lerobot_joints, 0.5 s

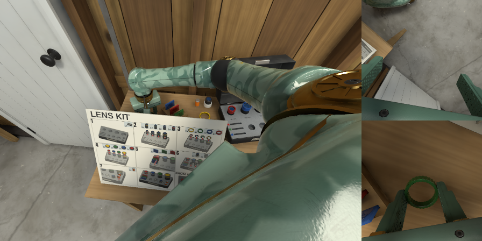R joints 59 33 -76 72 90 -91 81, 513 -237 859, 1 -1 -100, 27 96 0, 44. L joints 80 62 -66 127 139 -131 94, 363 268 1127, -1 1 -100, 30 95 0, 110. Torso joints 417. Base. Head -42 55. Camera 95 -47 1444, 43 -38 -82, -67 -74 0
{"right_j1.pos": 59.4, "right_j2.pos": 33.0, "right_j3.pos": -75.7, "right_j4.pos": 72.1, "right_j5.pos": 90.4, "right_j6.pos": -90.8, "right_j7.pos": 81.0, "right_grip.pos": 40, "left_j1.pos": 79.8, "left_j2.pos": 61.8, "left_j3.pos": -65.9, "left_j4.pos": 126.5, "left_j5.pos": 139.2, "left_j6.pos": -130.7, "left_j7.pos": 93.7, "left_grip.pos": 100, "t1.pos": 417.4, "forward.pos": 0.0, "left.pos": 0.0, "turn_left.pos": 0.0, "pan.pos": -42.0, "tilt.pos": 55.0}

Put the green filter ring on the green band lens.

{"right_j1.pos": 61.3, "right_j2.pos": 59.4, "right_j3.pos": -74.6, "right_j4.pos": 100.8, "right_j5.pos": 100.7, "right_j6.pos": -96.3, "right_j7.pos": 67.8, "right_grip.pos": 31, "left_j1.pos": 79.8, "left_j2.pos": 61.7, "left_j3.pos": -65.9, "left_j4.pos": 126.6, "left_j5.pos": 139.2, "left_j6.pos": -130.7, "left_j7.pos": 93.8, "left_grip.pos": 100, "t1.pos": 417.7, "forward.pos": 0.0, "left.pos": 0.0, "turn_left.pos": 0.0, "pan.pos": -41.9, "tilt.pos": 54.9}
